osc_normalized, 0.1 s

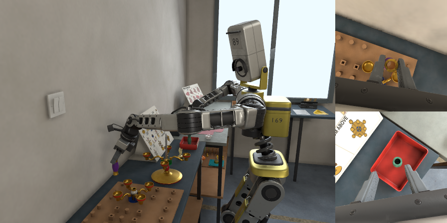R 410 -388 139, 31 -32 -90, -67 -74 4, 54. L 632 305 195, 50 7 -86, 12 -99 0, 25. Base. Camera 126 1268 674, 25 -94 -24, -97 -25 -1

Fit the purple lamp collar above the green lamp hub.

[-0.007, 0.069, -0.010, 0.009, 0.037, 0.096, 0.01, -0.069, -0.099, 0.081, 0.002, -0.001, -0.057, 1.00, 0.000, 0.000, 0.000]
